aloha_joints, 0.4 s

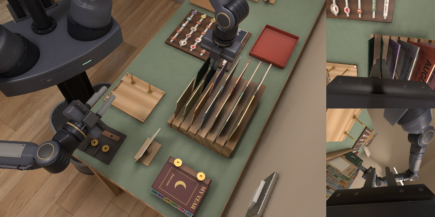R joints 47 105 80 94 -32 64 -37, 394 45 1011, -41 91 0, -65 -29 70, 25. L joints 20 33 -6 91 -19 52 -80, 454 408 953, -5 -2 -100, 91 40 -5, 2. Torso joints 584. Base. Camera 827 -42 1654, -41 26 -87, 56 83 -1
[0.352, 0.571, -0.107, 1.591, -0.334, 0.908, -1.390, 0.02, 0.819, 1.827, 1.402, 1.647, -0.556, 1.122, -0.652, 0.23, 0.584, 0.000, 0.000, 0.000]

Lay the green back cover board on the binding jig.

[0.321, 0.477, -0.092, 1.540, -0.323, 1.061, -1.400, 0.00, 0.819, 1.827, 1.402, 1.647, -0.557, 1.122, -0.652, 0.23, 0.584, 0.000, 0.000, -0.001]
